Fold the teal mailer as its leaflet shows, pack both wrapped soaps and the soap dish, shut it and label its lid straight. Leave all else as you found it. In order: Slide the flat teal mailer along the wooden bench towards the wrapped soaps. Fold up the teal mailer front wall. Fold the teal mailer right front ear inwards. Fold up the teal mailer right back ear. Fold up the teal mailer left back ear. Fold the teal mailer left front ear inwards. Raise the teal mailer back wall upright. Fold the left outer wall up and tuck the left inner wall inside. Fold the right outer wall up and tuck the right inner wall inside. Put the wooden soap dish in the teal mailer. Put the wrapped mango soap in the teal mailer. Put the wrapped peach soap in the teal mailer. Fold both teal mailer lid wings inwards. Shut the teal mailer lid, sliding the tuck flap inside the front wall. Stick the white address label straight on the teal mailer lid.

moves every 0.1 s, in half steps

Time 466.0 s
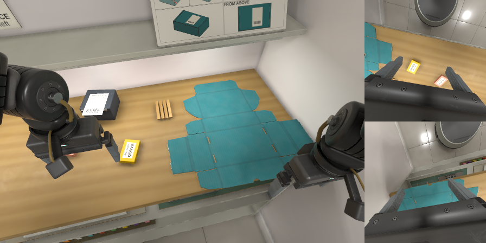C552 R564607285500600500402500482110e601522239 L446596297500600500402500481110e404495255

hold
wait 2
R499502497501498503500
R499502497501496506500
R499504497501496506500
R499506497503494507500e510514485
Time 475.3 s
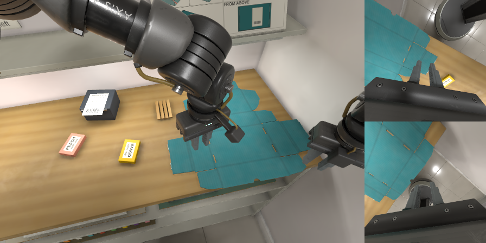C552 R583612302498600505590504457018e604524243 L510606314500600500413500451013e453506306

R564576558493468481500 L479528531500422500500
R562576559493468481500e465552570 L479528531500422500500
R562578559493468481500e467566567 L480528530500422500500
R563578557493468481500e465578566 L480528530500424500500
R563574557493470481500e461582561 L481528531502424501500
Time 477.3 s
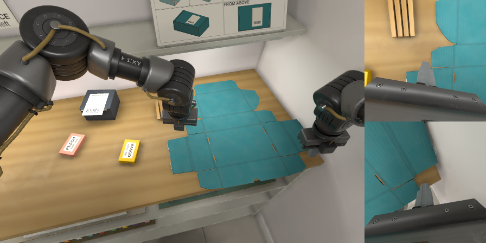C552 R607641324521598499598479497000e589549268 L497640354501595530600501494000e444543329

hold
hold
L499500497500500500500
hold
hold
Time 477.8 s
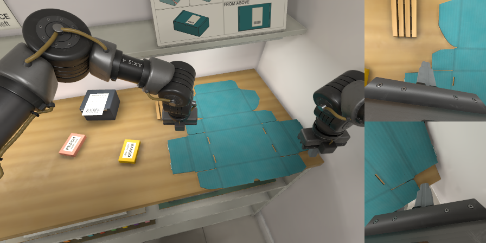C552 R607641324521598499598479497000e589549268 L497641355501595531600500497000e445544329

R496524507e496524507 L507524497
R492544509e492544512 L512544493
R492548509 L512546493
R494532508 L509528497
R491514506 L509512494
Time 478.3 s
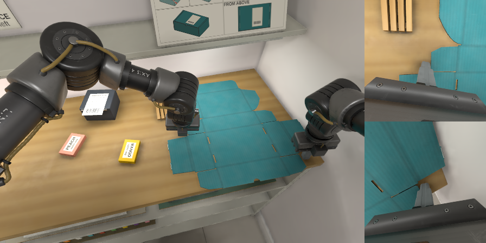C552 R606649326521598499598479497000e587556270 L500648354501595531600500497000e448549328

R488506504 L508504491
R480506494500502500500 L504504493500504500500
R475506480499506502500 L496504499498508499500
R462506460499512502500 L486504503498514499500
R453506444499518502500 L476504508500516500500
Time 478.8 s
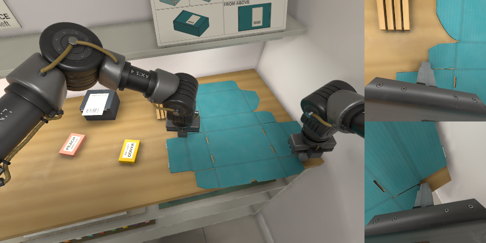C552 R602649323522597499597478493000e589555269 L500648353503595531600500493000e446549329

R442506436498518503500e532488474 L469504510500518500500
R439506437498518503500e523488480 L469504510499520502500
R441506438498520503500 L472504510499520502500
R442506439498520503500 L476504508500520500500e461504512
R441506441498520503500 L476504508500520500500e458506512
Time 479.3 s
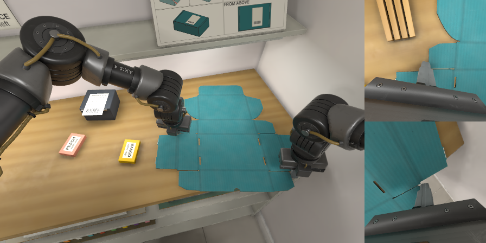C552 R589649308521598496595478477000e596552263 L493648355508595530597500476000e438548332

R442500444499520502500e507488493 L478504507500520500500e462508510
R439498444499520502500e497474498 L477504506500518500500e464504510
R439498447501520503500e493474503 L478504507502518501500e469504506
R450498456499516502500 L482504505501516503500
R462498467499512502500 L487502505499512502500
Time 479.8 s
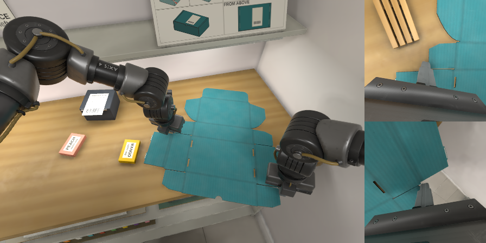C552 R576649294520598492590478462000e595549263 L489648356512595529592500461000e429549334

R480488479 L491492506
R491480489501502503540 L496484507500502500540
R478478490501498503540 L517480492497498501540
R453484487501496506540 L541484475493494503540
R424486487502492508540 L567486458489490505540
